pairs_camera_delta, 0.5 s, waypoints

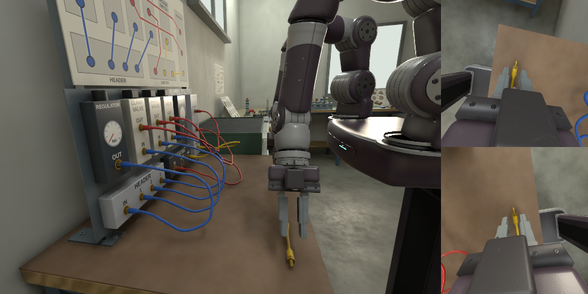R 233 51 857, 13 75 65, 98 1 -21, 25. L 141 162 421, -5 98 -18, -98 -1 20, 25. Base. Camera 330, -4 -97 -25

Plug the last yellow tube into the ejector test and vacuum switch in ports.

R: position x=+2 y=+38 z=+11 rotation rx=-0.3 ry=+0.5 rz=+0.1 | L: position x=-1 y=+45 z=+11 rotation rx=-0.4 ry=+0.1 rz=+0.4 | base forward=+0 left=+0 turn_left=+0.0
